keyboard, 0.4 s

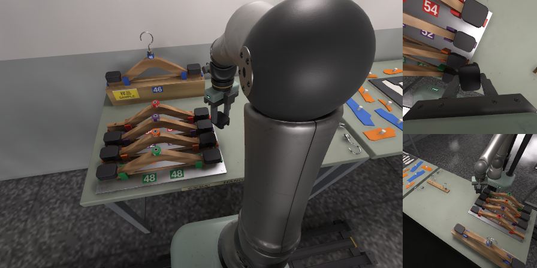R 68 466 445, 3 99 -12, 79 5 61, 47. Base. Camera 627, 0 79 62, 100 0 0

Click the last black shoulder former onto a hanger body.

> a103 r35 w14 i2 q8 j1 x10
